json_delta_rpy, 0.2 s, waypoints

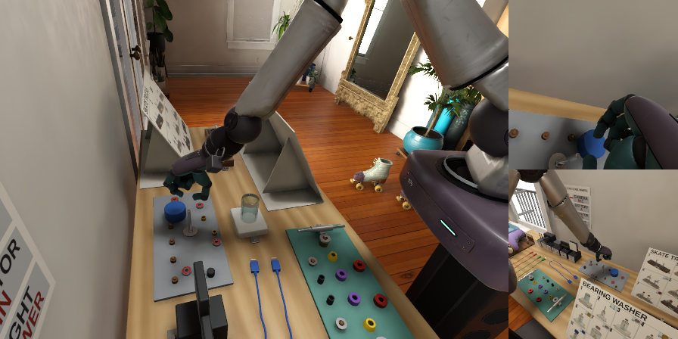R 602 -126 130, 2 0 -100, 98 -21 2, 12, tips 17 28 107, 17 66 108, 6 44 75, -10 40 66, -22 39 60. Base. Camera 497 379 562, -7 -83 -56, -100 3 8

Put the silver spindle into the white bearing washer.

{"arm": {"position": {"x": 3.9, "y": -7.6, "z": -3.9}, "rotation": {"roll": 0.0, "pitch": 0.1, "yaw": -2.5}, "thumb": {"thumb_x": -0.1, "thumb_y": -0.4, "thumb_z": -0.1}, "index": {"index_x": -0.2, "index_y": 0.1, "index_z": 0.0}, "middle": {"middle_x": -0.1, "middle_y": 0.0, "middle_z": 0.1}, "ring": {"ring_x": -0.1, "ring_y": -0.5, "ring_z": 0.0}, "little": {"little_x": 0.5, "little_y": -0.8, "little_z": -0.4}}, "base": {"forward": -0.1, "left": 0.0, "turn_left": 0.0}}
